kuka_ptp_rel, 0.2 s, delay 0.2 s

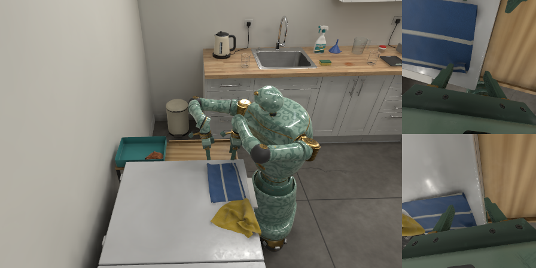R joints 109 49 -80 119 -112 106 71, 467 -156 124, 0 22 -97, -56 -81 -18, 69. L joints 122 -6 -87 113 -126 116 43, 357 -75 124, 25 5 -97, -57 -80 -19, 70. Torso joints 183. Base. Camera 1216 828 1238, -46 -64 -61, -81 59 -1

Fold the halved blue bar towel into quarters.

R: PTP_REL {A1 -2.55, A2 -0.64, A3 -1.07, A4 1.29, A5 -2.05, A6 -2.08, A7 1.89}
R: GRIP(80.8)
L: PTP_REL {A1 -2.40, A2 -0.52, A3 -2.49, A4 0.84, A5 -2.09, A6 -1.54, A7 2.63}
L: GRIP(73.0)
